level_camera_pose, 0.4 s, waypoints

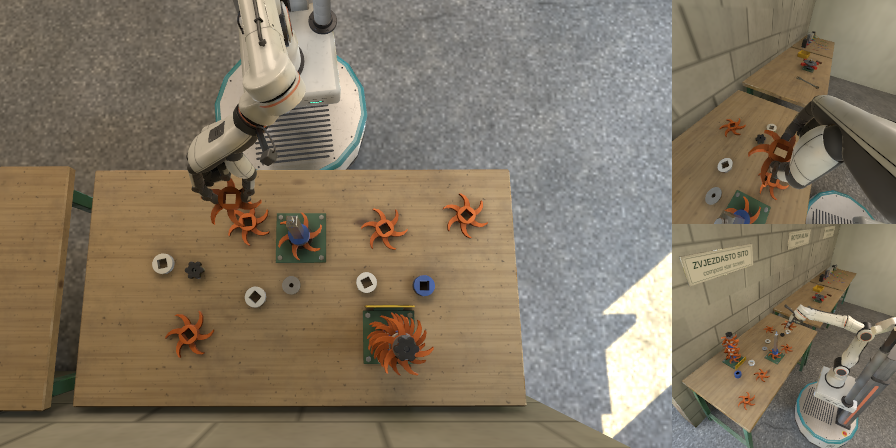R -227 896 218, 3 91 -42, -100 0 -7, 25, tips 21 35 176, 21 99 178, 9 64 89, -15 61 79, -31 60 72. Base. Camera 1214, 0 98 17, 100 0 0
R443724304503591458400500493025t500500500i500500500m500500500r500500500l500500500 B500500500

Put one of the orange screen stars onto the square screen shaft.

R466716297505591458401501489010t503532491i505469491l501500500
